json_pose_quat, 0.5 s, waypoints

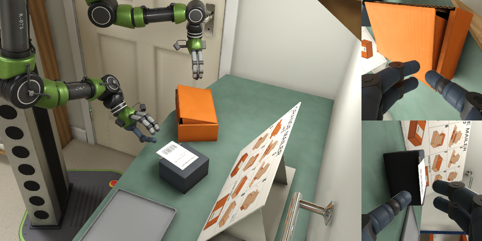R 374 -192 85, 77 -63 -10, 9 -5 99, 26, tips 0 -22 146, 12 21 147, -12 21 147. L 533 106 135, 7 -67 -74, -8 74 -67, 6, tips 0 13 145, 12 -11 147, -12 -11 147. Base. Camera 437 -1145 908, 2 78 -62, 100 -1 2
{"right": {"position": [0.374, -0.192, 0.085], "rotation": [0.609, 0.668, 0.322, 0.282], "gripper": 0.026, "thumb": [0.000, -0.022, 0.146], "index": [0.012, 0.021, 0.147], "middle": [-0.012, 0.021, 0.147]}, "left": {"position": [0.533, 0.106, 0.135], "rotation": [0.020, -0.050, 0.932, -0.358], "gripper": 0.006, "thumb": [0.000, 0.013, 0.145], "index": [0.012, -0.011, 0.147], "middle": [-0.012, -0.011, 0.147]}, "base": [0.000, 0.000, 0.000]}

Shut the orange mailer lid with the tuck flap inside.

{"right": {"position": [0.377, -0.203, 0.083], "rotation": [0.624, 0.669, 0.295, 0.276]}, "left": {"position": [0.546, 0.153, 0.142], "rotation": [0.010, -0.026, 0.933, -0.358], "gripper": 0.007}}
